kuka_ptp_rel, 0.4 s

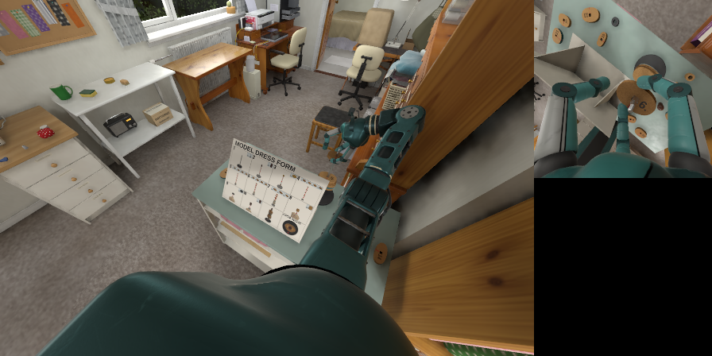R joints 7 64 52 68 -109 111, 641 89 1061, -2 39 -92, 4 -92 -39, 48, tips 0 -31 151, 28 16 152, -29 17 152. Torso joints 644. Base. Head 32 52. Camera 94 40 1532, 52 32 -79, 53 -85 0

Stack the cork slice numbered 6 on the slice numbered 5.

PTP_REL {A1 -1.40, A2 -2.87, A3 -0.80, A4 -5.25, A5 1.39, A6 -3.99}
GRIP(33.0)
